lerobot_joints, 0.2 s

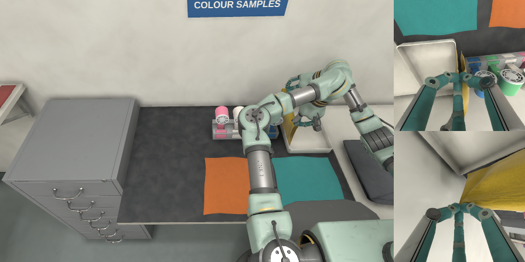R joints 76 7 -36 57 76 -98 -54, 758 -52 170, 53 36 -77, -44 89 12, 0, tips 0 -7 148, 6 6 147, -9 4 148. L joints 98 4 -81 78 -142 128 140, 552 -26 173, 19 8 -98, -40 91 0, 0, tips 0 7 147, 6 -5 145, -5 -7 147. Torso joints 248. Base. Camera -50 390 892, 63 -1 -78, -4 -100 -2
{"right_j1.pos": 76.1, "right_j2.pos": 6.6, "right_j3.pos": -35.5, "right_j4.pos": 57.0, "right_j5.pos": 75.9, "right_j6.pos": -97.6, "right_j7.pos": -53.8, "right_grip.pos": 0, "right_thumb_x.pos": 0.0, "right_thumb_y.pos": -6.6, "right_thumb_z.pos": 147.5, "right_index_x.pos": 6.1, "right_index_y.pos": 5.8, "right_index_z.pos": 147.3, "right_middle_x.pos": -8.7, "right_middle_y.pos": 3.9, "right_middle_z.pos": 147.8, "left_j1.pos": 98.2, "left_j2.pos": 3.7, "left_j3.pos": -80.8, "left_j4.pos": 77.5, "left_j5.pos": -142.4, "left_j6.pos": 128.5, "left_j7.pos": 140.4, "left_grip.pos": 0, "left_thumb_x.pos": 0.0, "left_thumb_y.pos": 7.5, "left_thumb_z.pos": 146.6, "left_index_x.pos": 5.6, "left_index_y.pos": -4.8, "left_index_z.pos": 145.1, "left_middle_x.pos": -5.1, "left_middle_y.pos": -6.7, "left_middle_z.pos": 147.0, "t1.pos": 248.3, "forward.pos": 0.0, "left.pos": 0.0, "turn_left.pos": 0.0}

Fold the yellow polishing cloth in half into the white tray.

{"right_j1.pos": 73.7, "right_j2.pos": 5.8, "right_j3.pos": -35.2, "right_j4.pos": 53.6, "right_j5.pos": 74.0, "right_j6.pos": -89.9, "right_j7.pos": -64.1, "right_grip.pos": 12, "right_thumb_x.pos": 0.0, "right_thumb_y.pos": 12.3, "right_thumb_z.pos": 135.7, "right_index_x.pos": -15.8, "right_index_y.pos": -9.2, "right_index_z.pos": 130.7, "right_middle_x.pos": 15.4, "right_middle_y.pos": -8.8, "right_middle_z.pos": 130.4, "left_j1.pos": 94.7, "left_j2.pos": 2.3, "left_j3.pos": -81.3, "left_j4.pos": 75.9, "left_j5.pos": -144.8, "left_j6.pos": 126.8, "left_j7.pos": 145.0, "left_grip.pos": 9, "left_thumb_x.pos": 0.0, "left_thumb_y.pos": -10.5, "left_thumb_z.pos": 135.7, "left_index_x.pos": -12.9, "left_index_y.pos": 7.7, "left_index_z.pos": 130.7, "left_middle_x.pos": 16.1, "left_middle_y.pos": 9.7, "left_middle_z.pos": 129.7, "t1.pos": 248.3, "forward.pos": 0.0, "left.pos": -0.1, "turn_left.pos": 0.0}
